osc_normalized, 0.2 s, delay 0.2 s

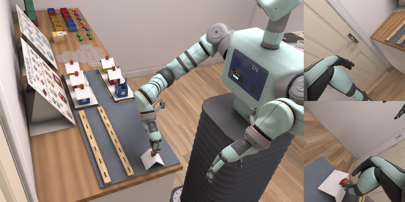R 457 16 87, 0 0 -100, 6 100 0, 15, tips 13 20 104, 12 59 106, 5 37 62. L 405 317 285, 0 0 -100, -100 0 0, 81, tips 13 10 103, 18 -89 104, 3 -90 105. Base. Camera 813 634 849, -37 -70 -60, -91 41 8

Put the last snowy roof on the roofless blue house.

[0.002, -0.006, -0.055, 0.000, 0.000, 0.000, 0.61, 0.000, 0.000, 0.000, 0.000, 0.000, 0.000, 0.000, 0.000, 0.000, 0.000, 0.000, 0.000, 0.000, 0.000, 0.000, -1.00, 0.000, 0.000, 0.000, 0.000, 0.000, 0.000, 0.000, 0.000, 0.000, 0.000, 0.000, 0.000]
